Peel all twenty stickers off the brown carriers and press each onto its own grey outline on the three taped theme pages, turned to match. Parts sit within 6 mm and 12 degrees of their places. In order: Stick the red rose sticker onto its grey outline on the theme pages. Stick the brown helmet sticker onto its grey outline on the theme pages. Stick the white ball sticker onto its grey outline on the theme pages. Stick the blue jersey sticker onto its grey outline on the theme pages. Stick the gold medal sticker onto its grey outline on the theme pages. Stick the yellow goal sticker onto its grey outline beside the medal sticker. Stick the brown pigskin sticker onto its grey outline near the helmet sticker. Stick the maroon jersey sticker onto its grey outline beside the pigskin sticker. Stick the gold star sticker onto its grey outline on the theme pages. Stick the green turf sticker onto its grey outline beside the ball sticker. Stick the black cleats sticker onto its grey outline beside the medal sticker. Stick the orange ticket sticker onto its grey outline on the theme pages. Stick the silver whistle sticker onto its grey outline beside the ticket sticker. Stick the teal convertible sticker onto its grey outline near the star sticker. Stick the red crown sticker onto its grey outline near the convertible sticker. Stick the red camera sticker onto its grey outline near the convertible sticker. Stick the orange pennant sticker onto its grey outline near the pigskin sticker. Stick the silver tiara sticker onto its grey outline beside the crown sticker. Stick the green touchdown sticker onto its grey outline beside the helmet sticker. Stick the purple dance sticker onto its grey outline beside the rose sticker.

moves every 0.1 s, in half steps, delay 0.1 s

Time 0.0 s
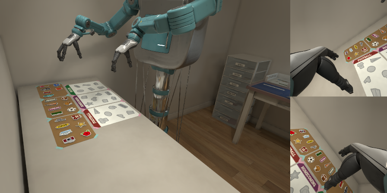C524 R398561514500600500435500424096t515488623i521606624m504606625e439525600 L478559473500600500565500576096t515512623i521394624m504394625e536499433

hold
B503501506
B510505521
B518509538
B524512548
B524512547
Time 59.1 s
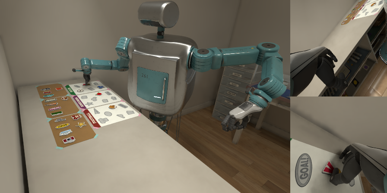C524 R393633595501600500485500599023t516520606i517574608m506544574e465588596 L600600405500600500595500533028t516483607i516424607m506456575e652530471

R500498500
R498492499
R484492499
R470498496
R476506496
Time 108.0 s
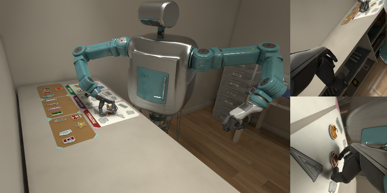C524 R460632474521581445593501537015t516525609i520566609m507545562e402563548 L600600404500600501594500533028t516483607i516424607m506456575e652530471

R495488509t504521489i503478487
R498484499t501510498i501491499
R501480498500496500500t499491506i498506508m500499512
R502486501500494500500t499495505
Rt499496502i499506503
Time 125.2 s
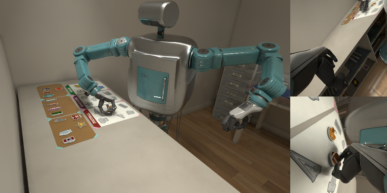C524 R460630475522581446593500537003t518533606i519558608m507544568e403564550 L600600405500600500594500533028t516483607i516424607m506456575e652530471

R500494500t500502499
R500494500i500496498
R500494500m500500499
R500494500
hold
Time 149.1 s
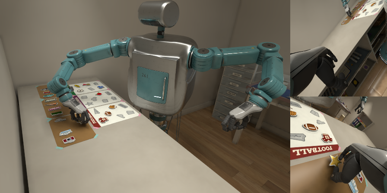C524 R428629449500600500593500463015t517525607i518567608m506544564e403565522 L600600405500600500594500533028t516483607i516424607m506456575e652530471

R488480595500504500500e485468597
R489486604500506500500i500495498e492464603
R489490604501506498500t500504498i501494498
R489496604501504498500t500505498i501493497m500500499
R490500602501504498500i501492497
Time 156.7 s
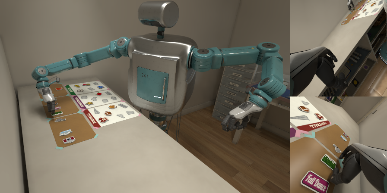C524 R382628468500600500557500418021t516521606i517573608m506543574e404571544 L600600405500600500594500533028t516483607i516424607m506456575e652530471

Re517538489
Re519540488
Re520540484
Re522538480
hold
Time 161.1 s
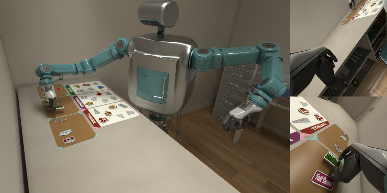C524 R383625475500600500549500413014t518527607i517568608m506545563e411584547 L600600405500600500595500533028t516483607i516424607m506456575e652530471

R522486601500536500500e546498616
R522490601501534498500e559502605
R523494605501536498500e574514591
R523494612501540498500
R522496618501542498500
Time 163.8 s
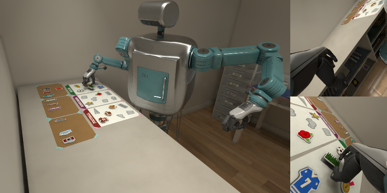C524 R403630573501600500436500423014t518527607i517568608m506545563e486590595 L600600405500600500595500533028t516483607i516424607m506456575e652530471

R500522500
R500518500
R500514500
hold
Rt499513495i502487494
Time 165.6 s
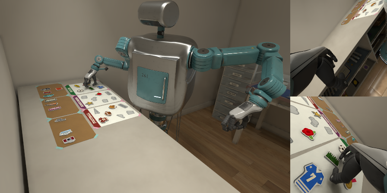C524 R406631576501600500436500423021t517522607i517572608m506544568e489590594 L600600405500600500594500533028t516483607i516424607m506456575e652530471

R508514507
R500510500m500500503
R500504500
R500498500
R503492499i499500501
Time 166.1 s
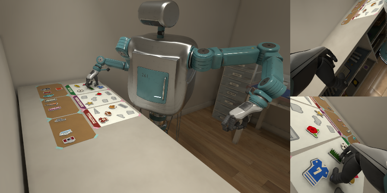C524 R408633577500600500436500423021t517522607i517572607m506544574e491590593 L600600405500600500594500533028t516483607i516424607m506456575e652530471

R512492489
R523498483
R518506485
R506510494
R500510500
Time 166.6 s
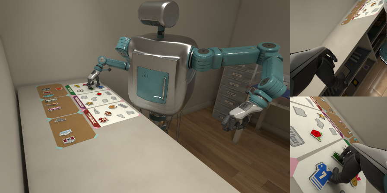C524 R411632574500600500436500423021t517522607i517572608m506544574e494590592 L600600405500600500595500533028t516483607i516424607m506456575e652530471

hold
R502498501i500501501
R503492499
R512494489
R521498482
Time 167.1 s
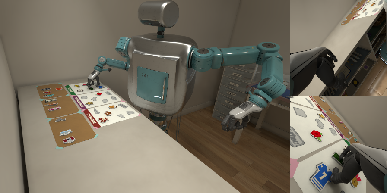C524 R412632574501600500436500424021t517522607i517572608m506544574e495590592 L600600405500600500594500533028t516483607i516424607m506456575e652530471

R517506487
R508510496
R501508498
R500506500
hold
Rt499500500
R500504500
R500492500
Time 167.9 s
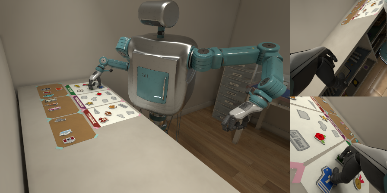C524 R415633572500600500436500424021t517522606i517572607m506544574e498591590 L600600405500600500594500533028t516483607i516424607m506456575e652530471

R500482500
R500484500
hold
hold
hold
R500488500
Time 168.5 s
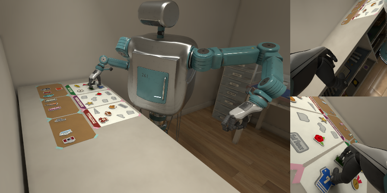C524 R415630572501600500436500423021t516522606i517572608m506544574e498589591 L600600405500600500595500533028t516483607i516424607m506456575e652530471

R500474500499500502500
R500466500
R500466500
R500472500
R500482500
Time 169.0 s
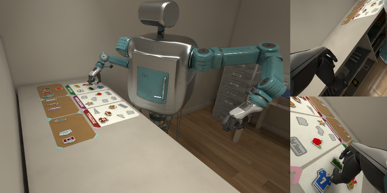C524 R415624572500600500436500423021t516522606i517572608m506544574e498587593 L600600405500600500594500533028t516483607i516424607m506456575e652530471

R500490500
hold
hold
hold
B497498500
B489491500
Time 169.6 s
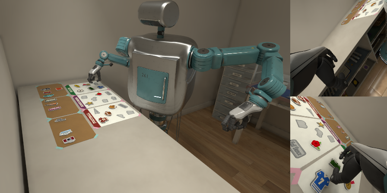C524 R415621572500600500436500423021t516522606i517572608m506544574e497586594 L600600405500600500594500533028t516483607i516424607m506456575e652530471

B478481499
R498502506500500500500 B468473499
B460467499
B457464500
B457464500
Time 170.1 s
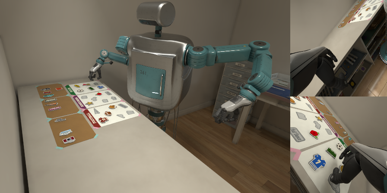C524 R412621589500600500435500424021t516522606i517572608m506544574e495586612 L597600422500600501595500532028t516483607i516424607m506456575e649530487

B461467499
B468473499
B477481499
B489491500
hold
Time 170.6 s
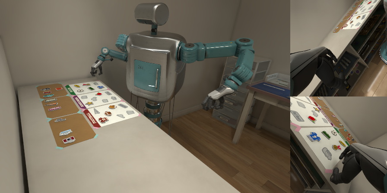C524 R408621615500600500435500424021t516522606i517572608m506544574e491586637 L592600448500600500595500532028t516483607i516424607m506456575e645530513

hold
R501500498
hold
hold
hold
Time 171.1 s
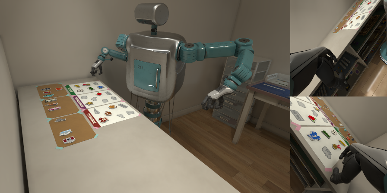C524 R408621615500600500435500424021t516522606i517572608m506544574e491586637 L592600448500600500595500532028t516483607i516424607m506456575e645530513

R479496482500514500500
R453492465500530500500
R431490444500544500500
R416494431500554500500e421546483
R407496425500558500500e402554470
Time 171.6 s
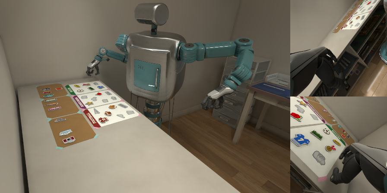C524 R399620609500600500422500438021t516522606i517572608m506544574e484589637 L592600448500600500595500532028t516483607i516424607m506456575e645530513

R406498425500560500500e391552460
R406500425499560502500e385548447
R407504425499560502500
R407508425500560500500
R405510427500560500500
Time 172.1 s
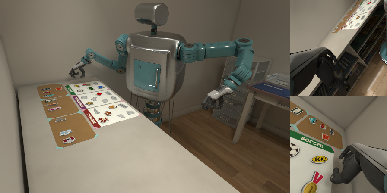C524 R374620588500600500401500488021t516522606i517572608m506544574e454602625 L592600448500600500595500532028t516483607i516424607m506456575e645530513

R405512427502560501500
R407514425502560501500
R407518425500560500500
R411522429499560502500
R422522437499550502500
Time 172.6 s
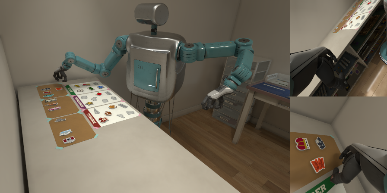C524 R349623568501600500410501543021t516522606i517572608m506544574e425603599 L592600448500600500595500532028t516483607i516424607m506456575e645530513

R439520449500540500500
R459516465500528500500
R476514477500516500500
R489510488
hold
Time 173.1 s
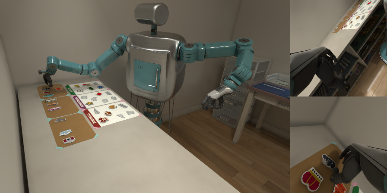C524 R334627557500600500429500570021t516522606i517572608m506544574e412596577 L592600448500600500595500532028t516483607i516424607m506456575e645530513

hold
hold
hold
hold
R499512497
R499522497
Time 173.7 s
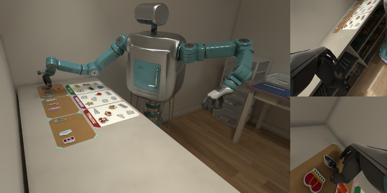C524 R333628556500600500429500571021t516522606i517572608m506544574e412595576 L592600448500600500595500532028t516483607i516424607m506456575e645530513

R498526499
R500522500
R500516500
R500512500
hold
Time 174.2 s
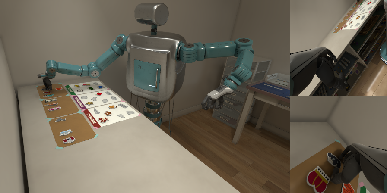C524 R333634556500600500429500570021t516522606i517572608m506544574e413596575 L592600448500600500595500532028t516483607i516424607m506456575e645530513

R500504500
hold
R501502498500500500500
Rt501503500i500497500
Rt501509500i501492500
Rt501504500i500499500
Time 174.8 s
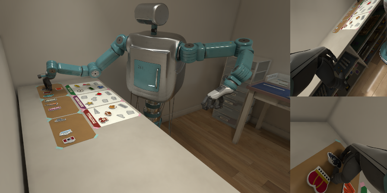C524 R333634556500600500429500571016t517525607i517569607m506544574e414597575 L592600448500600500595500532028t516483607i516424607m506456575e645530513

R500502500t500504499i500497499m500500498
Rt500506497i501493497m500500497
Rt501509496i502490496m500500497
Rm500500497
R500498500t501511496i502489496m500500497
Rm500500497
R500496500t501511496i502488496m500500497
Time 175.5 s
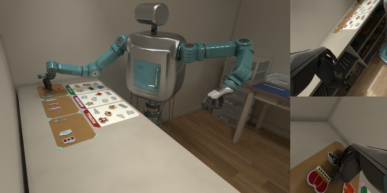C524 R333634556500600500429500570013t517528606i518568607m506544570e414597575 L592600448500600500595500532028t516483607i516424607m506456575e645530513

R500494500m500500497
R499494502
R501496503m500500497
R501496503
R502496501
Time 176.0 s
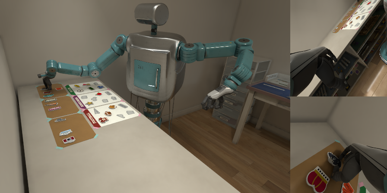C524 R333633556500600500429500570013t518528607i518567608m506544565e413597576 L592600448500600500595500532028t516483607i516424607m506456575e645530513

R504498501m500501498
R503498503
R501496503
R500494500
R500492500
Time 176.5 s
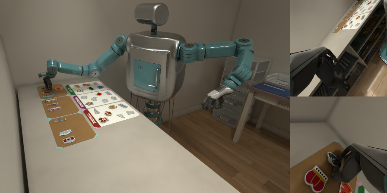C524 R334632556500600500429500570013t518528607i518567608m506545562e414597576 L592600448500600500595500532028t516483607i516424607m506456575e645530513

R500488500
R500480500
R502476501500496500500
R513480506500478500500
R527486514500456500500
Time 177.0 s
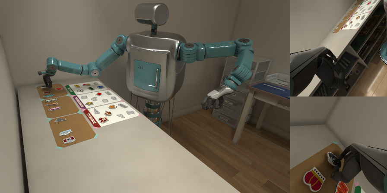C524 R334628556500600500428500570013t518528607i518567608m506545562e413596577 L592600448500600500595500532028t516483607i516424607m506456575e645530513

R543488523500430500500e539524600
R554488527500412500500e551518622
R558488529498404499500e555506621
R558490529498404499500
R558492529500402500500
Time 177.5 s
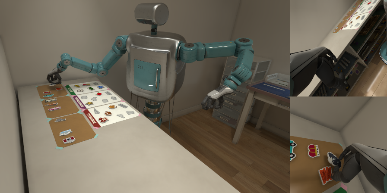C524 R346624562500600500401500511013t518528607i518567608m506545562e424601602 L592600448500600500595500532028t516483607i516424607m506456575e645530513

R558494529501402498500
R558494529499404497500
R557494531499404497500
R557494531498402499500e514470545
R557496531498402499500e502474530
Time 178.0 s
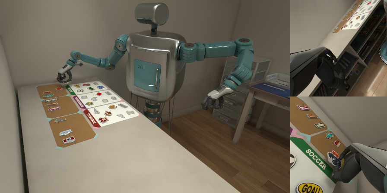C524 R361622570500600501430500429013t518528607i518567608m506545562e435594625 L592600448500600500595500532028t516483607i516424607m506456575e645530513

R558498529499402497500e493474521
R558498529499404497500
R555498530499404497500
R557502531501402498500
R558502529501402498500
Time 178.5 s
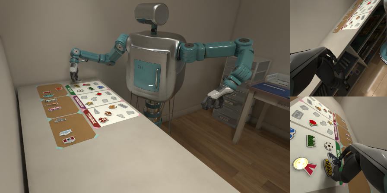C524 R377621578499600500512500401013t518528607i518567608m506545562e433587631 L592600448500600500595500532028t516483607i516424607m506456575e645530513

R558502529501402498500e469436523
R557504531501402498500e464414530
R559506531501404498500e470428519
R558506529501404498500e479458505
R558506529501404498500e485472501
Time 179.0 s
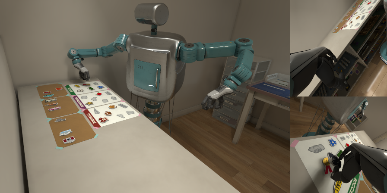C524 R393622586499600500586500449013t518528607i518567608m506545562e426571636 L592600448500600500595500532028t516483607i516424607m506456575e645530513

R558506529501404498500
R556508528500406500500
R547508523500418500500
R538506519501436498500
R527506514501456498500
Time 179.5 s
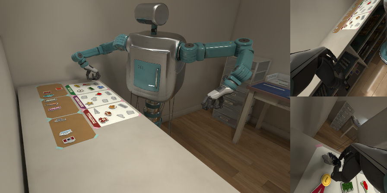C524 R408624593500600500595500533013t518528607i518567608m506545562e424566637 L592600448500600500595500532028t516483607i516424607m506456575e645530513

R516506508500472500500
hold
hold
R500500500500500500500
hold
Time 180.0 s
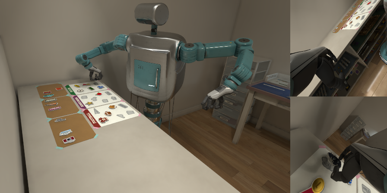C524 R412625595500600500584500554013t518528607i518567608m506545562e425565638 L592600448500600500595500532028t516483607i516424607m506456575e645530513

hold
R500512500
R499522502
R499526502
R500526500
R500524500
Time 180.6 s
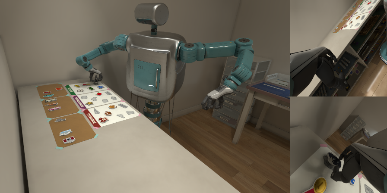C524 R412629595500600500584500554013t518528607i518567608m506545562e424565638 L592600448500600500595500532028t516483607i516424607m506456575e645530513

R500522500e491494495
R500518500e491494495
R500512500e494500494
R500506500
hold
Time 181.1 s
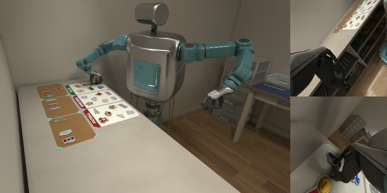C524 R412634595500600500584500554013t518528607i518567608m506545562e423565637 L592600448500600500595500532028t516483607i516424607m506456575e645530513

hold
R500502500t500506498i501494498
Rt500500501i500499500
R500500500t500499500i500501500
R500498500t500498500i500502500
R500492500t500497500i500502500
R498486499t500497500i500503500
R497484497t499497500m500499503
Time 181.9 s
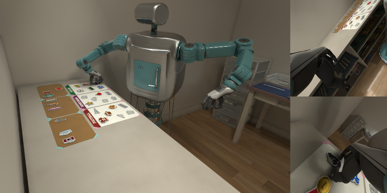C524 R412633595500600500584500554017t518525607i518569608m506545562e423565637 L592600448500600500595500532028t516483607i516424607m506456575e645530513

R494486494i499501500m500499507
R480494485m500499509
R469506479m500499507
R476512483m500500505
R492514493
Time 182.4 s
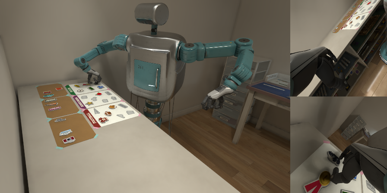C524 R408631592500600500584500554020t517522607i517571608m506543571e420564634 L592600448500600500595500532028t516483607i516424607m506456575e645530513

hold
Ri500501501m500500501
R500498500
R499492504
R490492518
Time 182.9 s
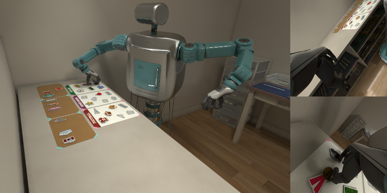C524 R407632591500600500584500554020t517522607i517571607m506543574e418563633 L592600448500600500595500532028t516483607i516424607m506456575e645530513

R482498528
R486506521
R495510507
R500508500502500501500
hold
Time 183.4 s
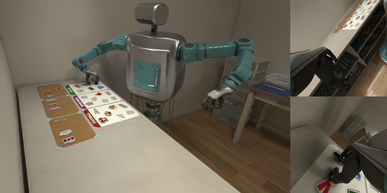C524 R404632595500600500584500554020t517522607i517571607m506543574e420564635 L592600448500600500595500532028t516483607i516424607m506456575e645530513

R498498499
R497492501
R492494516
R486498529
R488506521
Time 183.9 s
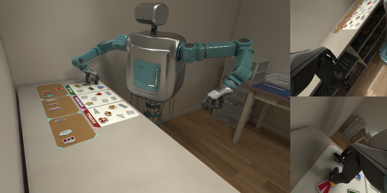C524 R403632597500600501584500554020t517522607i517572608m506543574e421564635 L592600448500600500595500532028t516483607i516424607m506456575e645530513

R495510507
R498508499
hold
R498504499
hold
hold
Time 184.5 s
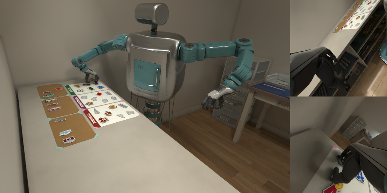C524 R402633600500600501584499554020t517522607i517572607m506543574e421564636 L592600448500600500595500532028t516483607i516424607m506456575e645530513

Re504512499
Ri500499501e511524500
Rt500499500i500500501e515532499
R500496500t499494500i499506501
R498484499i499507501e499488504
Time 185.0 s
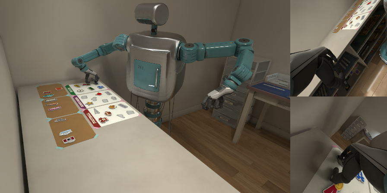C524 R402632600500600501584499554021t517522607i517572607m506543574e423568636 L592600448500600500595500532028t516483607i516424607m506456575e645530513

R496476505500510500500e495468509
R493476514500528500500i500501499e500472511
R475480504500548500500e499488504
R450480478500564500500
R431484455500572500500
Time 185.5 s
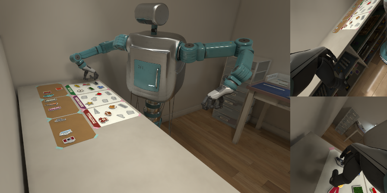C524 R398627600500600501595500530029t516516607i516577607m506543574e423564637 L592600448500600500595500532028t516483607i516424607m506456575e645530513

R422488443500576500500
R416492432499576502500
R412496425499574502500
R423500431500562500500
R442504448499546502500
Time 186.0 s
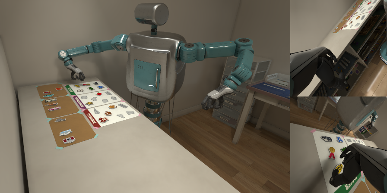C524 R376624583501600501593499462029t516516607i516577607m506543574e410562626 L592600448500600500595500532028t516483607i516424607m506456575e645530513

R457504460499534502500
R461506461499530502500
R461506461499528502500
R459506465499528502500
R459506465499526502500
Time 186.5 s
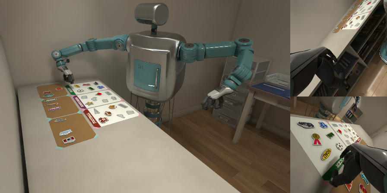C524 R364625572501600501576500435029t516516607i516577607m506543574e402557616 L592600448500600500595500532028t516483607i516424607m506456575e645530513

R461508461499524502500e492554461
R460506456500524500500e497554454
R461508453500522500500
R462508451499518502500
R472504465499512502500
